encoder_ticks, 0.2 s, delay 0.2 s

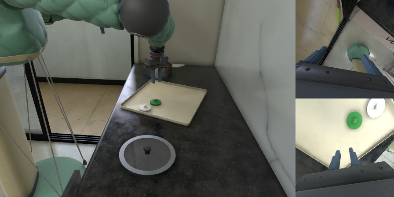R joints 83 40 -107 110 -104 72 -33, 680 -114 87, 1 0 -100, -96 -29 -1, 27. L joints -11 65 12 139 73 -108 41, 456 451 242, 0 0 -100, 0 -100 0, 110. Torso joints 801. Base. Camera 393 -1066 515, 22 85 -47, 97 -24 0
2987,2498,832,3304,862,2863,1678,27,1928,2787,2186,3628,2882,815,2516,110,801,0,0,2048

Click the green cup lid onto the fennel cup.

2972,2591,816,3343,833,2844,1633,27,1928,2787,2185,3626,2882,815,2514,110,801,0,0,2048
